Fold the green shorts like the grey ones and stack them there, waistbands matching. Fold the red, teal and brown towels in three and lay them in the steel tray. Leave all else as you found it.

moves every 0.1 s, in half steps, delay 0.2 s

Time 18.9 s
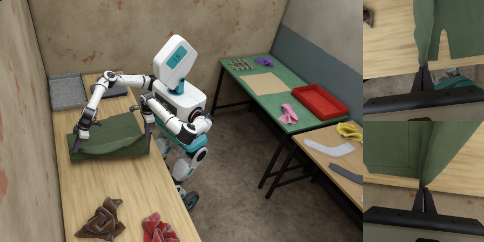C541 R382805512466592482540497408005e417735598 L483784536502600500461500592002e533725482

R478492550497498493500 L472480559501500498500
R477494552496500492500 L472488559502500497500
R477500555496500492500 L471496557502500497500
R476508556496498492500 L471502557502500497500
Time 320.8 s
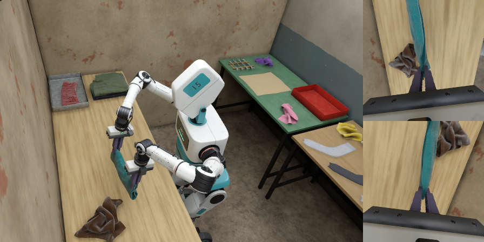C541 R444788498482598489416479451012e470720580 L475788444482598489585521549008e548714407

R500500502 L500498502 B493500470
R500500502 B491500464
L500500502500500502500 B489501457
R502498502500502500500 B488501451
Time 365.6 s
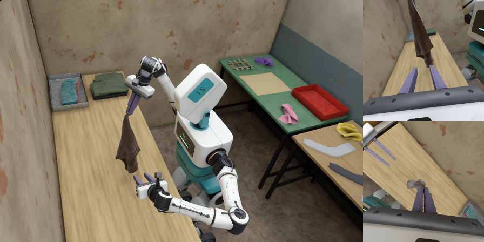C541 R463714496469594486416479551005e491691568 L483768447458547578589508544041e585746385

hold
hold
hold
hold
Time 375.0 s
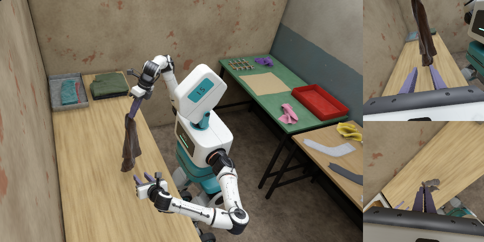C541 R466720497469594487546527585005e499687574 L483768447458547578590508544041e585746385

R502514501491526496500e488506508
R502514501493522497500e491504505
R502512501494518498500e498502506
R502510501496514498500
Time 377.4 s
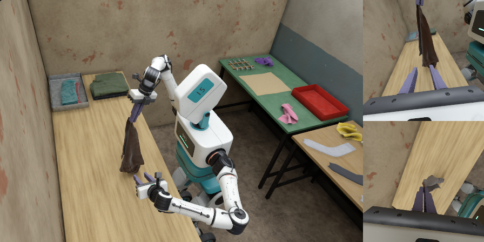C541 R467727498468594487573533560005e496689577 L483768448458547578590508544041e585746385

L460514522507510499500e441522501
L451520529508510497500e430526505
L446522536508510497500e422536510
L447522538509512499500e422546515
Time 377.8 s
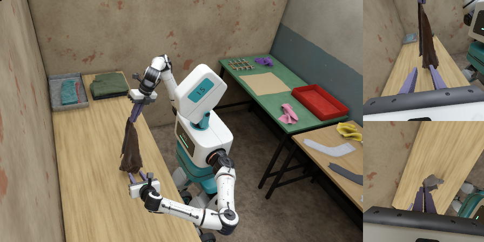C541 R467727498468594487573533560005e496689577 L475770452464544582592505538038e576748385

L449522539509512499497e422546519
L450522542509510499500e425546527
L454522548509510499500e428550532
L460524553507510499500e437554536
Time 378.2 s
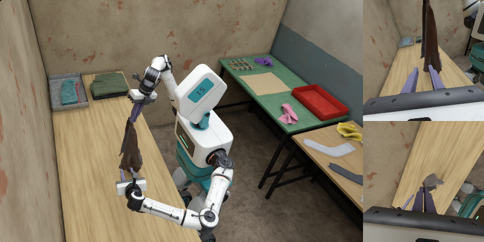C541 R467727498468594487573533560005e496689577 L464775461473539588596502529035e558757388

L467524556506510501497e443542537
L474524556506510501500e452536536
L480522552506508501500e460532533
L487520546504506502500e474526526
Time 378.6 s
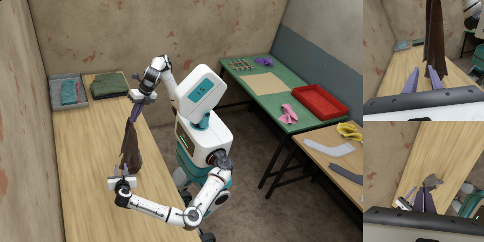C541 R467727498468594487573533560005e496689577 L455780472481534592598500521032e543768396

L492514540
L496510529500502500500
L498506519
L500504511
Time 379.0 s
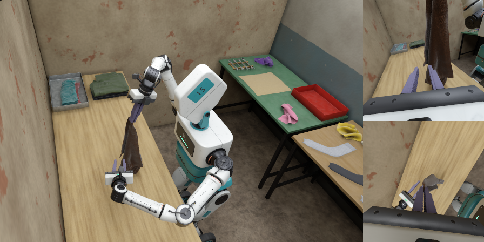C541 R467727498468594487573533560005e496689577 L453784482484531594599500516032e536773402

hold
L501500498
hold
hold
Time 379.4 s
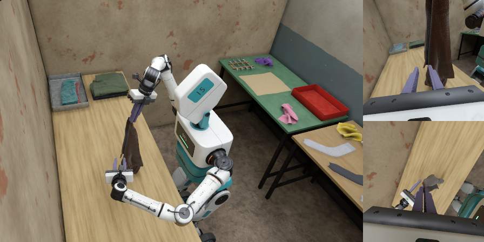C541 R467727498468594487573533560005e496689577 L453785484485531594599500516032e535774403

hold
hold
hold
hold
hold
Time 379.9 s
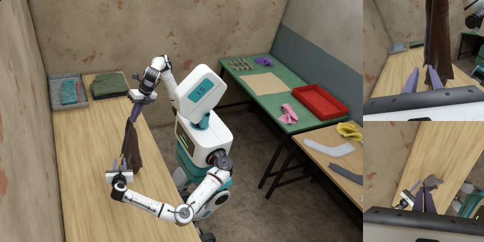C541 R467727498468594487573533560005e496689577 L453785484485531594599500516032e535774403

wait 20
L497500501501504503500
L497500501499506506500
L495500502499508508500
L495498502498510510500
L494500504497512512500
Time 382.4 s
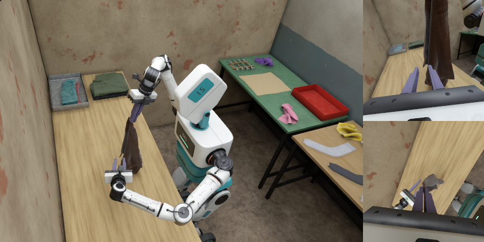C541 R467727498468594487573533560005e496689577 L452785484487531594599502514032e534774404

L492502503499514513500
L493502506499514513500
L494500508500512511500
L494500508500512511500
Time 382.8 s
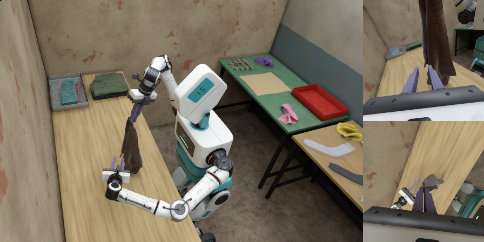C541 R467727498468594487573533560005e496689577 L451785485493531595599511504032e529774409

L493500510500512511500
L491502516500510511500
L491504520501508509500
L494504524
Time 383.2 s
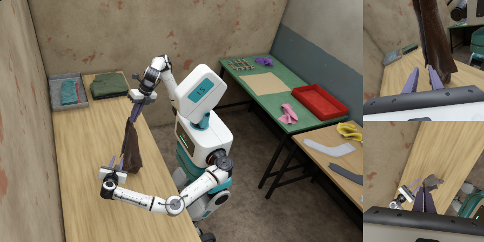C541 R467727498468594487573533560005e496689577 L450785486498531595598518496032e524773414

L497506527
L500510526
L501510524e499502502
L502508520
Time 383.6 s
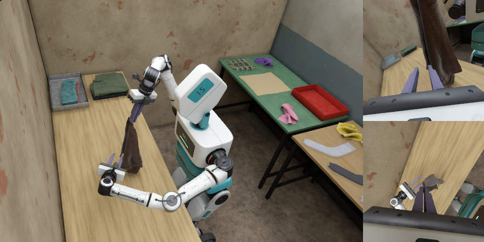C541 R467727498468594487573533560005e496689577 L448786492502531595597523491032e521774418

L503504514
hold
hold
hold
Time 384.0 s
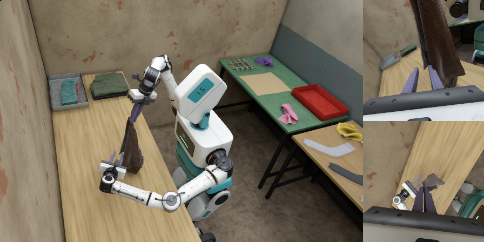C541 R467727498468594487573533560005e496689577 L448788496501531595597523491032e521774419

hold
hold
hold
hold
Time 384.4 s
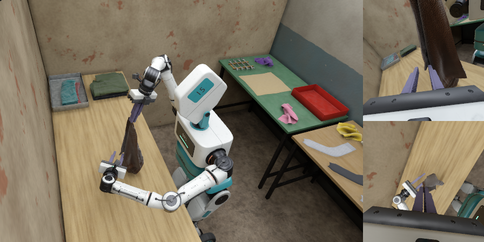C541 R467727498468594487573533560005e496689577 L449788496501531595597523491032e521774419

hold
hold
hold
hold
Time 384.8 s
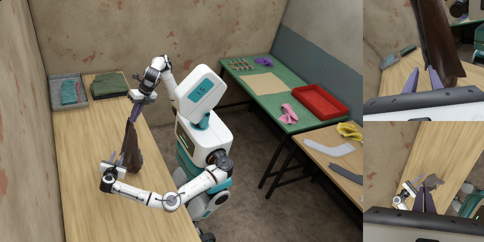C541 R467727498468594487573533560005e496689577 L449788496501531595597523491032e521774419

hold
hold
hold
hold
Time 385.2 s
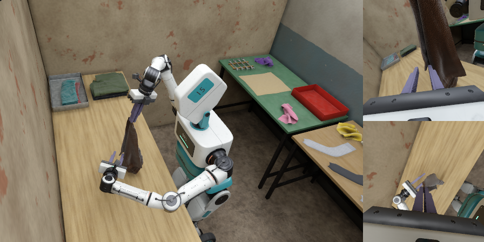C541 R467727498468594487573533560005e496689577 L449788496501531595597523491032e521774419

hold
hold
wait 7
L497500492
L495500487
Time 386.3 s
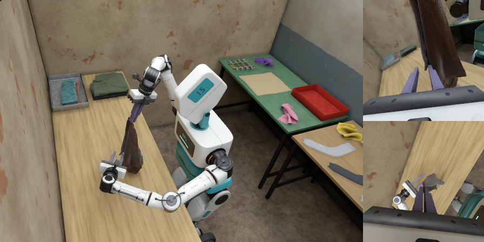C541 R467727498468594487573533560005e496689577 L449788496501531595597523491032e521774419

L494498489
L494496493
L496498498
hold
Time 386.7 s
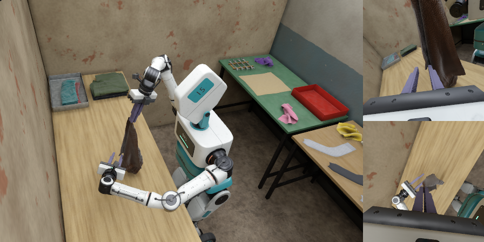C541 R467727498468594487573533560005e496689577 L447788494501531595597523491032e521774419

L498502504
L499502508
L501504509
L501504509
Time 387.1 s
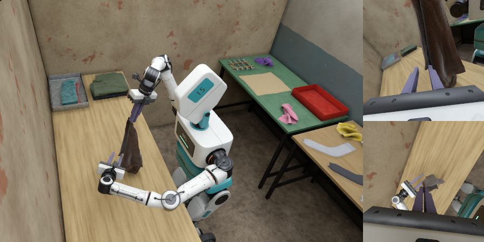C541 R467727498468594487573533560005e496689577 L447788495501531595597523491032e520774420

L499502506
L499502506
L500502504
L500502504
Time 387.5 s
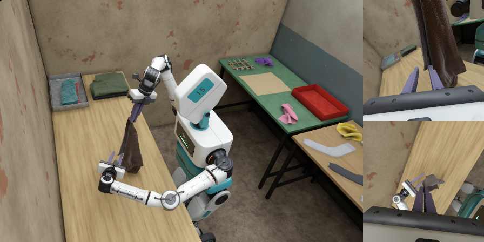C541 R467727498468594487573533560005e496689577 L447788496501531595597523491032e520774420

hold
hold
hold
hold
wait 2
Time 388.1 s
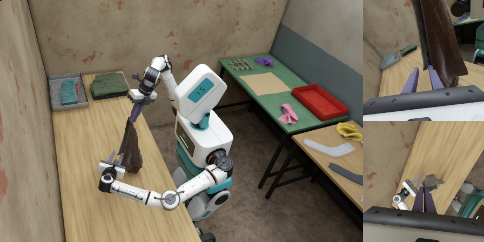C541 R467727498468594487573533560005e496689577 L447789497501531595597523491032e520774421

hold
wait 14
R500500500500496500500
R500500500502492501500
R500500500504488502500
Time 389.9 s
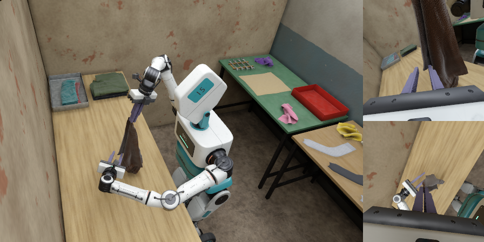C541 R467727498468594487573533560005e496689577 L447789497501531595597523491032e520774421

R500498500506486502500
R500498500507482503500
R500500500507480503500
R500500500507480503500
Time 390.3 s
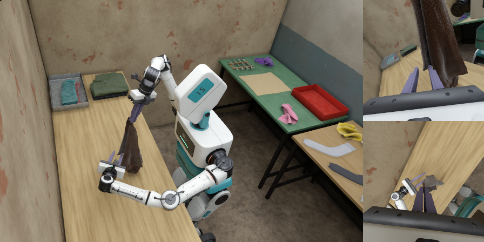C541 R467727498469594487567532567005e495689577 L447789497501531595597523491032e520774421

R500500500507478503500
R500500500506480502500
R500500500506484502500
R500500500506486502500
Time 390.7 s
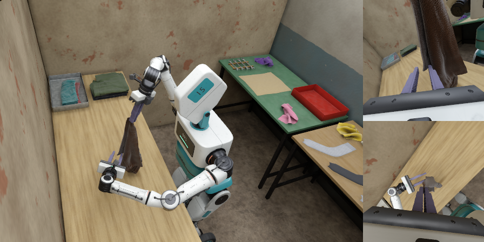C541 R467727498469594487553529579005e494690577 L447789497501531595597523491032e520774421

R500500500504490502500
R500500500502494501500
hold
hold
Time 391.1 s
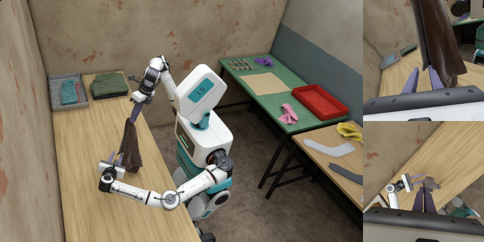C541 R467727498468594487545527585005e493690577 L447789497501531595597523491032e520774421

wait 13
L500498500500500500488
L501496498500500500481
L501496498
hold
hold
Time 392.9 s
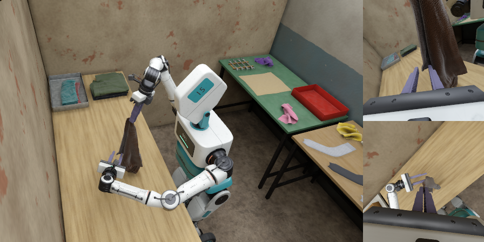C541 R467727498468594487545527585005e493690577 L447788497501531595597523491024e520774420

hold
hold
hold
hold
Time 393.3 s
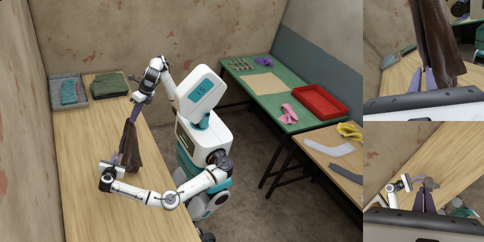C541 R467727498468594487545527585005e493690577 L447788497501531595597523491013e520774420

hold
hold
hold
hold
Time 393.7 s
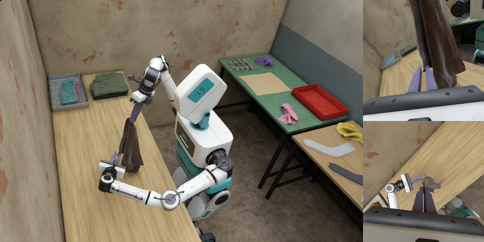C541 R467727498468594487545527585005e493690577 L447788497501531595597523491013e520774420

hold
hold
hold
hold
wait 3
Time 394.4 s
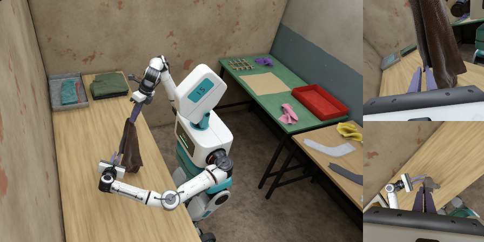C541 R467727498468594487545527585005e493690577 L447788497501531595597523491013e520774420

hold
hold
hold
hold
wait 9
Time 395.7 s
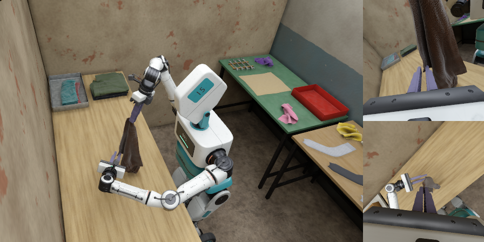C541 R467727498468594487545527585005e493690577 L447788497501531595597523491013e520774420

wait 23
L499500502
L500502504
hold
hold
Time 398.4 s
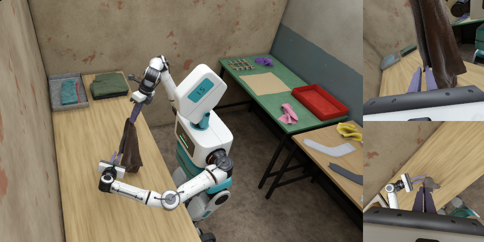C541 R467727498468594487545527585005e493690577 L447788497501531595597523491013e520774420

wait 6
L499498502500500500493
L500496504500500500493
L501498507500500500493
hold
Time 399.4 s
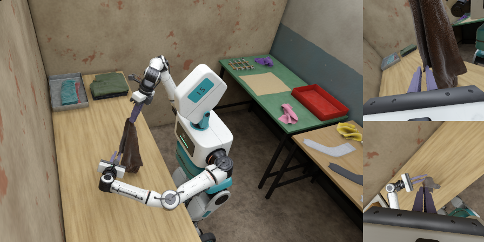C541 R467727498468594487545527585005e493690577 L447788498501531595597523491013e520774421

L501502503
L503502503
hold
hold
